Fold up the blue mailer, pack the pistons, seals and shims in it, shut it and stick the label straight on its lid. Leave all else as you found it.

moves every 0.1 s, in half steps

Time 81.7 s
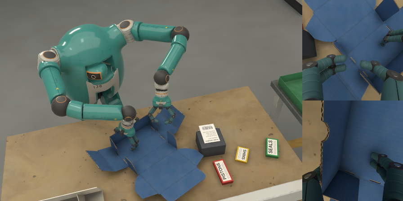C544 R449826517482598513580522444086t500447646i512550647m488551647e386756512 L499802524499592461400502505027t500524630i512479631m488479631e525737616

Rm500507500 L532502468525436510500t500491496i500505497m500505497e464488443
L535508461523436509500t500501499i500502499m500502499e459494437
Ri500508500 L540518453520436507500t500499499i500504499m500504499e452510430
Rt500505501m500507499 L543536452518440505500t500502502i500498501m500498501e447526429
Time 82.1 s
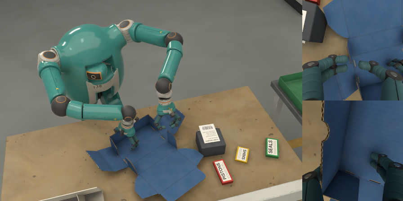C544 R449826517483598513580522444086t500447646i512551647m488551647e386756512 L505803517507597476407498464022t500521628i512482629m488482629e516737603

L536554459513454502500i500498501m500498501
Ri500509500m500508499 L524570473509468501500
Rt500505500 L516568484504482501500
Ri500509500 L511556491
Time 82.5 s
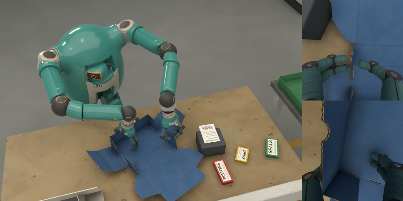C544 R449826517482598513580522444087t500448646i512551647m488552646e386755512 L511817511510599486420500440023t500521629i512481630m488481630e508745593

Rt500504500 L506544495500498500500
Ri500510500 L503534495t500494500i500504500m500504500
L502520497
Rt500503501 Li500505500m500505500
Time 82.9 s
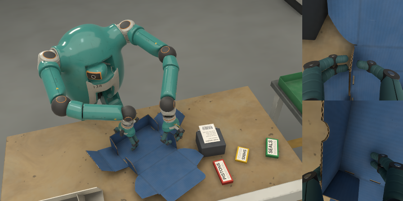C544 R449826517482598513580522444087t500448645i512551647m488552646e386755512 L511822511510598486420500440017t500517629i512483630m488483630e507750592

Ri500511500 Lt500497500i500505500m500505500
Li500504500m500505500
Lt500498500i500505500m500505500
Ri500512500 Lt500497500i500505500m500505500
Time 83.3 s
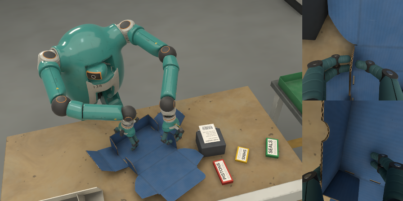C544 R449826517482598513580522444087t500447646i512551647m488552646e386755512 L511822511510598486420500440009t500514629i512488630m488488630e507749592

Lt500497500m500505500
Lt500496500i500505500m500505500
Lt500496500i500505500m500505500
Ri500513500 Lt500496500m500501500
Rt500503500i500513499 Lt500498498i500501499m500502499
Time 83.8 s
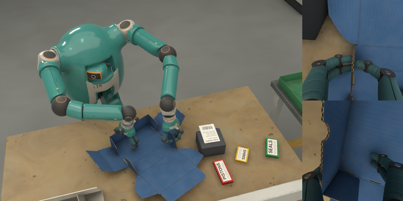C544 R449826517482598513580522444088t500447646i512551647m488553646e386755512 L511822511510598486420500440000t500510630i512493631m488493631e507749592

Rm500507500 Lt500493495i500505496m500506496
Ri500514499 Lt500489491i500509493m500510493
L501502498498500499500t500488491i500510493m500510493
L495496507488500489500t500488492i500510494m500511494
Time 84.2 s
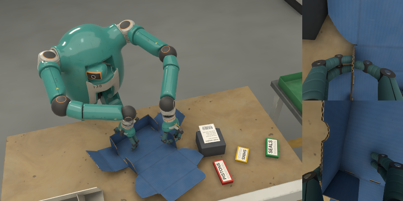C544 R449826517482598513580522444087t500447645i512551647m488553646e386755512 L511822511512598484420500440000t500509629i512494629m488494630e508749592

L489488519477500481500e541456543
Ri500515499 L481488531470500477500
Rt500502501 L473494539467500474500e542478551
L463504535470504479500e545550551
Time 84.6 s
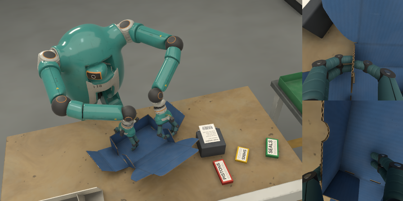C544 R449826517482598513580522444088t500447646i512551647m488553646e387755513 L507819517529588462420501440000t500509629i512494629m488495631e516742602

Ri500516499 L473508525476502486500e541616550
Rm500506500 L486510520481500489500e525622544
L490510518484500489500e512598535
L486510517485500487500i500509496m500511491e502584528
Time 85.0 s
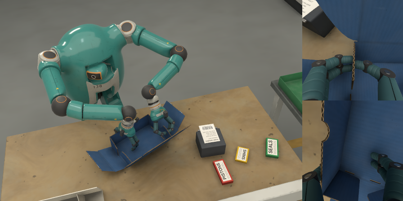C544 R449826517482598513580522444088t500447646i512551647m488553646e386755512 L504819521537578450420500440000t500509629i512494629m488495631e522763611

Ri500517498 L482516522481500485500e494596533
L478522528474500482500e486612544
L482522526479500485500e484592537
Rt500502500 L490514515490500493500
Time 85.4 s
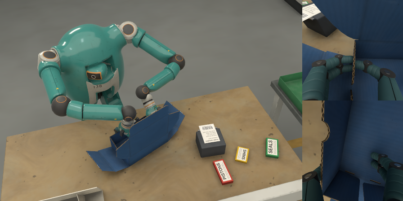C544 R449826517482598513580522444088t500447646i512551647m488553646e386756512 L500821526545564438420500440000t500509629i512494629m488494631e521783619

Rt500502500i500517498m500505500
Ri500518498 Lt500487491i500508497m500512491
hold
L499508502497500498500e494516505
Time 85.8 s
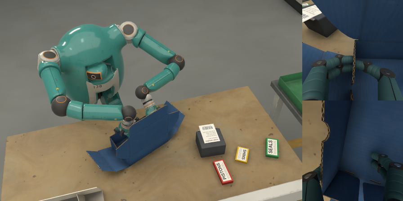C544 R449826517482598513580522444088t500447646i512551647m488553646e386755512 L501821525546563438420500440000t500509629i512495629m488495631e520784620

L499510502489498492500e488538514
L499510504482498487500e483550520
Rt500501500i500519498 L500510503480498486500e481552523
R498524499506500509500t500493500i500527496m500513500 L503508500485498490500e483538517
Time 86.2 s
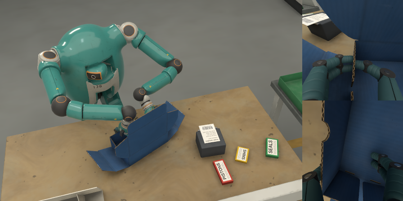C544 R449826517482598513580522444088t500447646i512551647m488553646e386756512 L500821526552550431420500440000t500509630i512495630m488495631e517793623

R497520500508500513500t500491500i500529495m500514500 L503508500
R497518500510500514500t500491499i500529494m500514499
R497516500508500513500t500497499i500527493m500513498
R497516500508498513500
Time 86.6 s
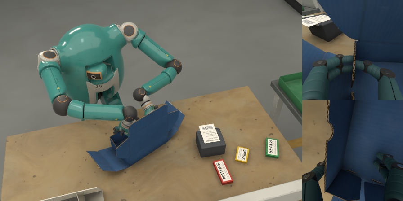C544 R449825517479597515580526445107t500439645i512567645m488560647e388755513 L500821526552549431420500440000t500509630i512495630m488495631e517794624

R497512500508498513500t500501500
R496504502506500512500i500511496
R494492505i500492502
R493478507i500482505
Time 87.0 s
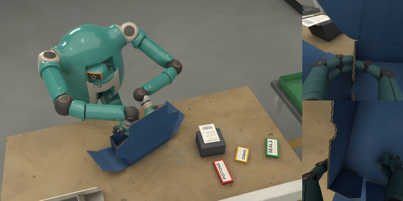C544 R448823518474595517579531446115t500440645i512576643m488567646e389755513 L500821526552549431420500440000t500509630i512495630m488495631e517795624

R494466508t500498500i500485505
R489452505503506502500t500507501i500487503m500489501
R478436497506516499500i500485501m500486501
R465426480509532494500t500507500i500487500m500486501
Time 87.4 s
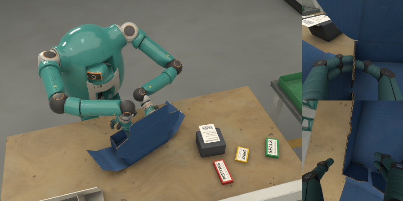C544 R444810518477595522574532441095t500445646i512557647m488558646e385750512 L501821526552549431420500440000t500509630i512495630m488495630e517794624

R450430463512548489500i500488500m500487500e412466473
R443446448515560486500t500503500i500487498m500488500
R445466439513564485500t500503500i500487494m500488496
R449480440515564486500t500506500i500487489m500488491
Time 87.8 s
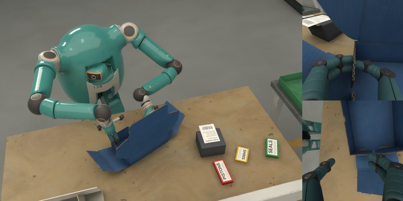C544 R433799507500593536545532417076t500448646i512541643m488543645e364745507 L500821526552549431420500440000t500509630i512495630m488495630e517795624

R454484444515564486500t500508498i500487486m500486485
R459484450516564484500t500509495i500489490m500488488
R463486455516564484500t500509492i500490495m500489493
R465498456516564487500t500510489i500491499m500490498e419500512
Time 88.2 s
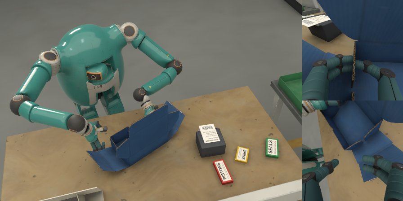C544 R425796496529587539505539408050t500460640i512527631m488528631e344746507 L500821526552549431420500440000t500509630i512495630m488495630e517795624

R464514450518564488500t500512488i500488499m500488499e425504516
R461532441521562488500t500510491i500494499m500492499e433516516
R455548432521562488500t500508496i500494500m500494500
R452564430521562490500t500506499m500496500
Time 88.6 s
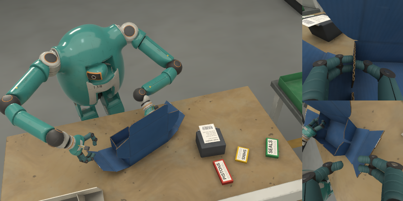C544 R418802485550580534472552419031t500471629i512519631m488519631e329749510 L501821526552549431420500440000t500509629i512495630m488495630e517795624

R453566428521562490500t500505500i500497500
R463572438520558492500t500507500
R477576452517552493500t500506500
R497570473511538495500t500505500
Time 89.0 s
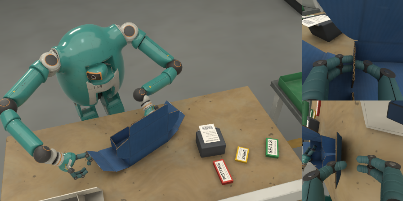C544 R410818470568572518444566449020t500479629i512516631m488516631e322756513 L501821526552549431420500440000t500509629i512495630m488495630e517795624

R512558496507522497500t500500499
R515534506t500501499i500498499m500498499
R508516506500502500500t500503500i500499500m500499500
Rt500502500i500499499m500499499
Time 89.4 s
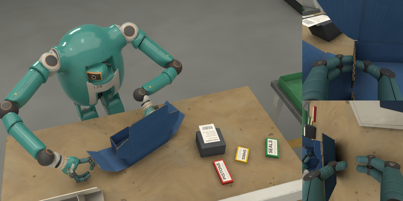C544 R412824471569571515442567454017t500481629i512515630m488515630e322760513 L501821526552549431420500439000t500509629i512495630m488495630e517795624

Rt500504499i500498499m500498499
Rt500500501i500502500m500502500
R511500505
R526502516t500499501
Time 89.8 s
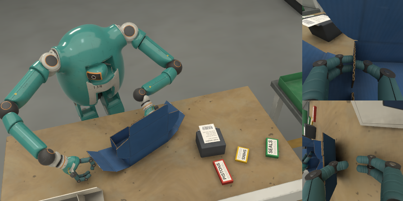C544 R414824472569571515442567454017t500482630i512516630m488516630e322760513 L501821526552549431420500439000t500509629i512495630m488495630e517795624

R534502524t500494500i500506501m500506501e513494495
R538502526503498500500t500494501e516494494
R536498525t500494500
R532500525504500498500t500500499i500499500m500500499
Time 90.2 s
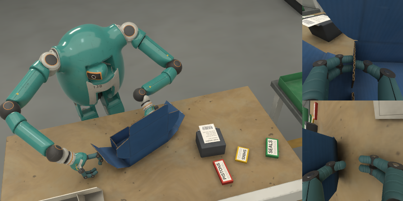C544 R421824477569570516442568454028t500476630i512521631m488521631e325759512 L501821526552549431420500439000t500509629i512495630m488495630e517794624

R528494522505500493500t500495500i500506500m500506500
R528494522505500493500t500494500
R528494522505500493500t500493500
R528492522505500493500t500498500i500499500m500499500
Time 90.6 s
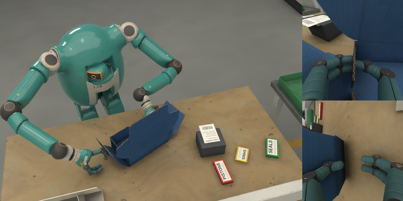C544 R427823482573566519446572457038t500471629i512526631m488526631e326760512 L501821526552549431420500439000t500509629i512495630m488495630e517794624

R528492522505500493500t500493501i500505500m500505500
R530488523505500493500t500496501i500501500m500501500
R533488526507500493500t500493500i500505500m500505500
R535486527509500491500i500503500
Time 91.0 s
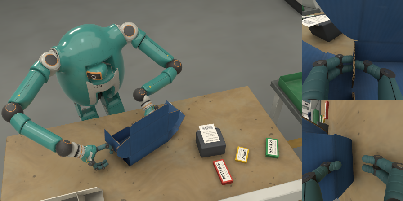C544 R433820487576562521449576460044t500467630i512528631m488528631e328762512 L501821526553549431420500439000t500509629i512495630m488495630e517794624

R537480528506500492500t500495500i500504500m500504500
R537474531503500495500
R540472530497502500500
R540474533490504508500t500499500e521454488
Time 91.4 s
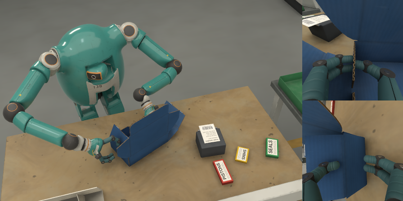C544 R442814494578560520451578461051t500464629i512532631m488532631e330761511 L501821526553549431420499439000t500509629i512495630m488495630e517794624

R539482532482508512500t500501500e529434486
R537496531474510516500t500501501e540424489
R531504522471510517500t500503502i500499500m500499500e548420490
R523512516471510517500t500505501i500497499m500497499e553428493
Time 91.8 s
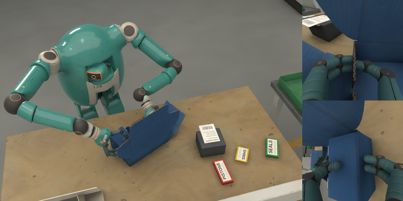C544 R449813499571570503440563452049t500466629i512532631m488533630e338745508 L501821526553549431421500439000t500509629i512495630m488495630e517794624

R516518511472508519500e549452495
R518518510472506519500e538498495
R517522507469506520500e524552490
R513524502467506519500e519586491
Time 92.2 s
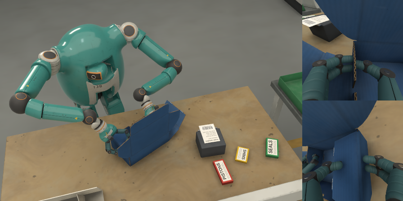C544 R451816500560578483429542443045t500470629i512529630m488534630e345743507 L501821526553549431421500439000t500509629i512494630m488494630e517794624

R511522498469506517500e521590495
R511518495469506517500e529574501
R509518494469506517500e535560502
R505520493469504517500e538546502
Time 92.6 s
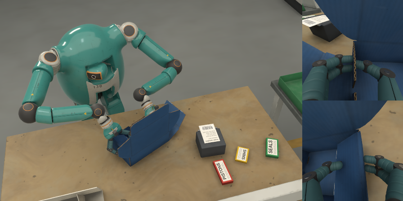C544 R451819499549579463423518438044t500470629i512530630m488532630e350758507 L501821526553549431421500439000t500509629i512494630m488494630e517794624

R503522492470502515500t500501500i500498500e535542502
R502524490472502515500t500504499i500495499m500494499e530544506
R502524490480502511500t500505499e521542508
R500526490487502505500i500494499e511538508
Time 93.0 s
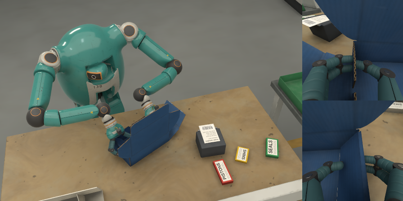C544 R452823497542575449422501437038t500473628i512528629m488528629e356767508 L501821526553549431421500439000t500509629i512494630m488494630e517794624

R496524488492502504500t500504499m500495499e503532507
R489516485494500505500t500503499i500494499e494522505
R489510485t500504500i500495499m500495500e491512503
R492506490t500504500i500495500m500495500e494506501
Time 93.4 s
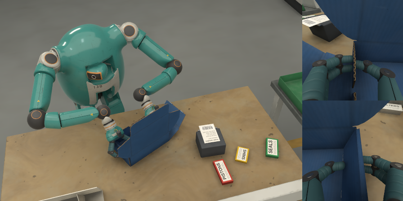C544 R450825495540574447422497437030t500476628i512523629m488523629e355771508 L501821526553549431421499439000t500509629i512494630m488494630e517794624

Rt500506499i500496500m500495500
Rt500507498i500496499m500495499
Rt500507498i500495499m500495499
Rt500507498i500494499m500494499
